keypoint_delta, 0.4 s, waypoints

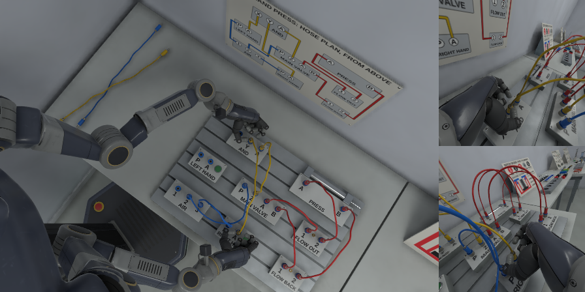R 66 1160 -25, 18 68 71, 97 0 -25, 13, tips 17 27 106, 17 67 107, 6 43 74, -10 40 66, -21 39 59. L 107 1161 255, 22 68 -70, -95 0 -31, 13, tips 17 -27 106, 17 -67 107, 6 -43 74, -10 -40 66, -22 -39 59. Base. Camera 1237, 0 98 20, 100 0 0

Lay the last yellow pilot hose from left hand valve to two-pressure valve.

R498477493496501499505500498t499500500i500500501m500500500r500500500l500500500 L490484508496502500504503504t500500500i500500500m500500500r500500500l500500500 B500500500
